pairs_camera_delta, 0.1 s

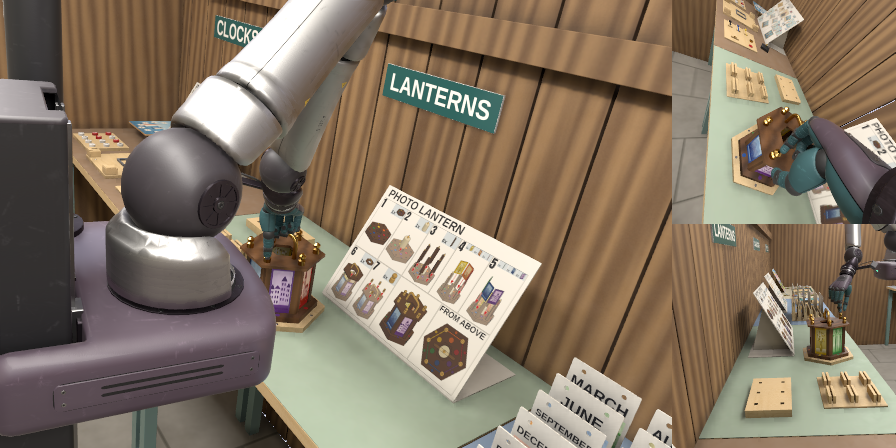R -131 46 1087, -16 89 42, 2 -42 91, 13, tips 15 27 124, 15 67 126, 6 43 74, -10 40 66, -21 39 59. Base. Camera 646, 16 -92 -37

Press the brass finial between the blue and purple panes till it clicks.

position x=+0 y=-3 z=+9 rotation rx=-0.1 ry=+0.0 rz=-0.1 grip=-1 thumb thumb_x=+0 thumb_y=+0 thumb_z=+0 index index_x=+0 index_y=+0 index_z=+0 middle middle_x=+0 middle_y=+0 middle_z=+0 ring ring_x=+0 ring_y=+0 ring_z=+0 little little_x=+0 little_y=+0 little_z=+0 | base forward=+0 left=+0 turn_left=+0.0
